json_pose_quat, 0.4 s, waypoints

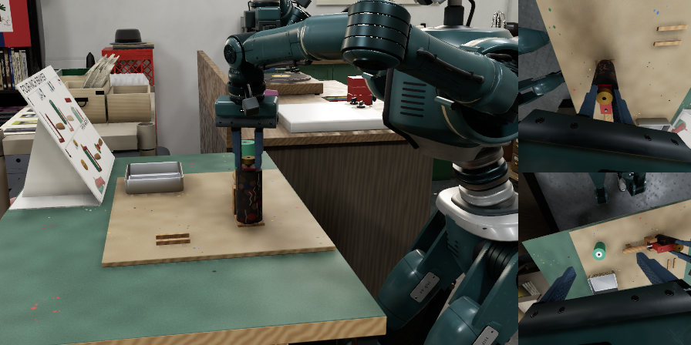R 381 -168 291, 0 0 -100, 0 100 0, 110. L 453 71 134, -3 -15 -99, 96 -27 1, 26. Base. Camera 606 1238 427, -14 -96 -26, -99 15 -1
{"right": {"position": [0.381, -0.168, 0.291], "rotation": [0.000, 0.000, -1.000, 0.000], "gripper": 0.110}, "left": {"position": [0.453, 0.071, 0.134], "rotation": [0.050, 0.796, 0.600, -0.056], "gripper": 0.026}, "base": [0.000, 0.000, 0.000]}

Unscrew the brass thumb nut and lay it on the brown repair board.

{"left": {"position": [0.453, 0.072, 0.136], "gripper": 0.016}}
